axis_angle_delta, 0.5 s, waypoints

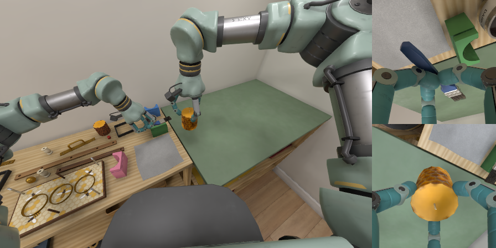R 458 -39 251, 0 0 -100, 94 33 -1, 56, tips 0 -33 146, 30 18 146, -35 20 146. L 513 141 131, 13 -36 -92, 87 50 -7, 2, tips 0 14 132, 4 1 128, 0 -9 133. Base. Head -4 45. Camera 108 -4 548, 70 -5 -71, -6 -100 0

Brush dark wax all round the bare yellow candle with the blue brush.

right position: 0.0 -0.1 0.0; gripper: 4.1; thumb: 0.1 1.5 -0.4; index: -2.1 -1.1 -0.9; middle: 2.1 -1.0 -0.6
left position: 3.1 3.9 -0.5; rotation: 0.09 0.10 0.99 36.7; gripper: 0.0; thumb: 0.0 -1.0 -0.7; index: -0.8 0.2 -0.5; middle: 1.1 1.5 -1.2
base: 0.0 0.0 0.0
head: 0.7 -0.1
